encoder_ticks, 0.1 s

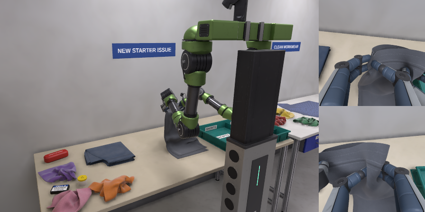R joints -13 1 111 39 -66 82, 605 -48 280, 71 9 -69, 6 -100 -6, 1, tips 0 -8 141, 12 9 144, -12 11 144. L joints -12 3 113 38 -69 84, 613 56 304, 72 -7 -69, -5 -100 5, 0, tips 0 6 140, 12 -10 144, -12 -10 144. Torso joints 788. Base. Camera -804 957 815, 82 -49 -28, -51 -86 0
1903,2061,3314,2496,1302,2981,1,0,-8,141,12,9,144,-12,11,144,1912,2083,3337,2479,1267,3008,0,0,6,140,12,-10,144,-12,-10,144,788,0,0,2048

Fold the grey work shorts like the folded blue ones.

1900,2070,3373,2480,1283,2996,0,0,14,128,12,-10,134,-12,-9,135,1909,2095,3399,2464,1237,3031,0,0,-14,128,12,10,135,-12,10,135,788,0,0,2048
